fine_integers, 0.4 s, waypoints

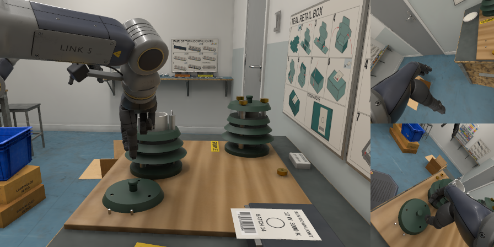R 324 -302 125, 0 1 -100, 39 92 0, 34, tips 15 22 124, 23 71 125, 7 72 125, -10 40 65, -21 39 59. L 436 273 218, 0 0 -100, -100 0 0, 96, tips 15 12 123, 21 -106 124, 4 -106 125, -13 -107 122, -28 -104 102. Base. Camera 67 -813 321, 60 76 -25, 79 -62 0
32397,-30230,12452,-6173,-30748,-63,3411,1466,2247,12417,2345,7138,12524,654,7177,12487,-992,4012,6537,-2138,3903,5934,43586,27303,21846,22200,-22211,-35,9600,1501,1198,12309,2112,-10566,12423,400,-10620,12530,-1257,-10690,12154,-2817,-10437,10222,0,0,0

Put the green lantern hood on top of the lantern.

32274,-30387,7052,-6176,-30774,33,3604,1549,2194,12426,2341,7284,12516,625,7280,12479,-994,4014,6584,-2063,3915,6008,43484,27318,21931,22209,-22212,-16,9600,1501,1198,12309,2112,-10566,12423,400,-10620,12530,-1257,-10690,12154,-2817,-10436,10223,-4,12,7
